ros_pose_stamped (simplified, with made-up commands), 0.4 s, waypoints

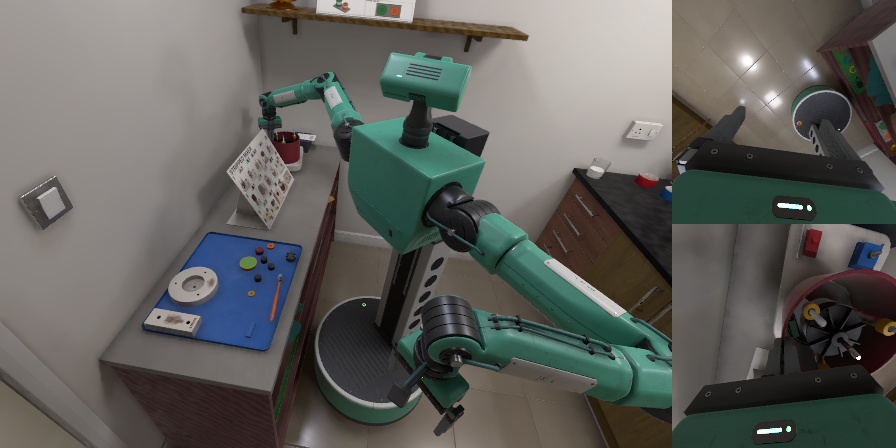R 93 -939 153, -1 0 -100, -99 16 1, 3. L 390 447 313, 0 0 -100, 0 -100 0, 110. Base. Camera 675 564 900, -44 -64 -63, -85 52 7
right_pose: {position: {x: 0.0928, y: -0.9393, z: 0.1532}, orientation: {x: 0.648, y: -0.762, z: -0.002, w: 0.002}}
right_gripper: {position: 0.0029}
left_pose: {position: {x: 0.3897, y: 0.4474, z: 0.3134}, orientation: {x: -1.000, y: 0.000, z: 0.001, w: 0.000}}
left_gripper: {position: 0.1100}
base: {forward: 0.0000, left: 0.0000, turn_left: 0.000}

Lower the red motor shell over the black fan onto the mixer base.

right_pose: {position: {x: 0.0953, y: -0.9428, z: 0.1532}, orientation: {x: 0.647, y: -0.762, z: -0.004, w: 0.008}}
right_gripper: {position: 0.0000}
left_pose: {position: {x: 0.3894, y: 0.4477, z: 0.3135}, orientation: {x: -1.000, y: 0.000, z: 0.001, w: 0.000}}
